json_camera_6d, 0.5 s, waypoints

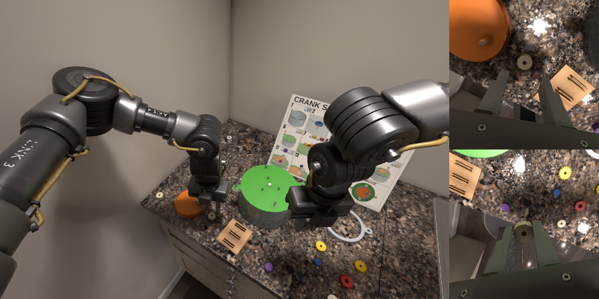R 182 171 483, 0 72 69, 100 -4 4, 23. L -45 181 673, 0 72 69, 98 15 -16, 40. Base. Camera 674, 0 -72 -69
{"right": {"position": [0.182, 0.171, 0.483], "rotation": [-0.051, -0.688, 0.724, 0.999, -0.037, 0.036], "gripper": 0.023}, "left": {"position": [-0.045, 0.181, 0.673], "rotation": [0.219, -0.674, 0.706, 0.976, 0.151, -0.158], "gripper": 0.040}, "base": [0.000, 0.000, 0.000]}

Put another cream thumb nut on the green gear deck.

{"right": {"position": [0.183, 0.170, 0.483], "rotation": [-0.051, -0.689, 0.723, 0.999, -0.035, 0.037], "gripper": 0.000}, "left": {"position": [-0.042, 0.221, 0.718], "rotation": [0.214, -0.675, 0.706, 0.977, 0.147, -0.155], "gripper": 0.040}, "base": [0.000, 0.000, 0.000]}
